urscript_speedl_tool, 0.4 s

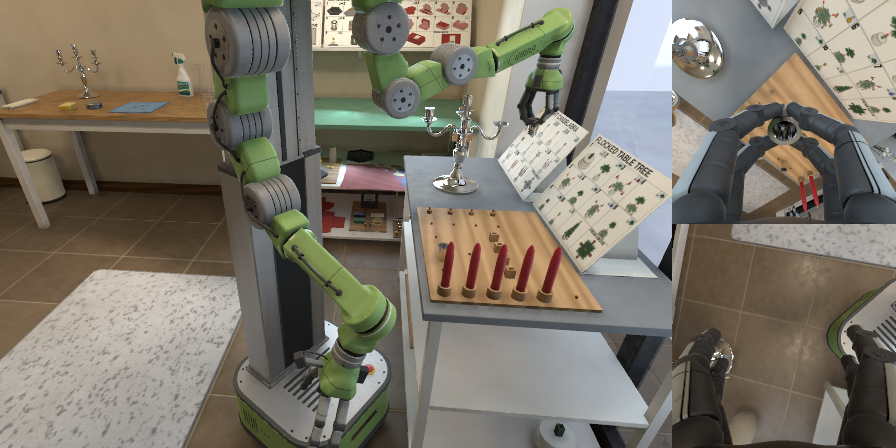R -43 704 495, -38 92 -13, -14 8 99, 126, tips 18 -74 147, 18 74 147, -18 74 147, -18 -74 147. L 590 328 1198, 0 100 0, 64 0 -77, 3, tips 19 9 146, 18 -9 146, -18 -10 145, -18 11 146. Base. Camera 1379, 0 49 87, 100 1 0

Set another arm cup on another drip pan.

speedl(in_tool([-0.002, -0.005, 0.004, 0.00, 0.00, 0.00]), a=5) # right
rq_move(0) # right
set_thumb([0.000, 0.000, 0.000]) # right
set_index([0.000, 0.000, 0.000]) # right
set_middle([0.000, 0.000, 0.000]) # right
set_ring([0.000, 0.000, 0.000]) # right
speedl(in_tool([-0.004, 0.007, -0.001, 0.00, 0.00, 0.00]), a=5) # left
rq_move(255) # left
set_thumb([0.000, 0.000, 0.000]) # left
set_index([0.000, 0.000, 0.000]) # left
set_middle([0.000, 0.000, 0.000]) # left
set_ring([0.000, 0.000, 0.000]) # left
set_base([-0.058, 0.029, -0.001])
